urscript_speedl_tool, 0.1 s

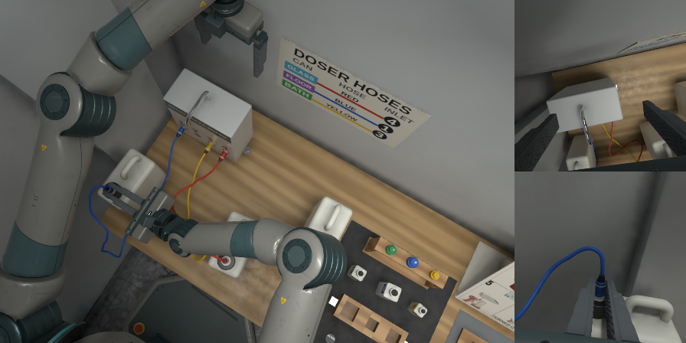R -377 975 186, -83 27 49, 51 0 86, 15. L -53 737 442, 0 100 0, 82 0 -57, 128. Camera 2000, 0 97 24, 100 0 0

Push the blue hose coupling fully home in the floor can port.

speedl(in_tool([0.000, 0.000, 0.000, 0.00, 0.00, 0.00]), a=5) # right
rq_move(255) # right
speedl(in_tool([0.000, 0.000, 0.000, 0.00, 0.00, 0.00]), a=5) # left
rq_move(0) # left
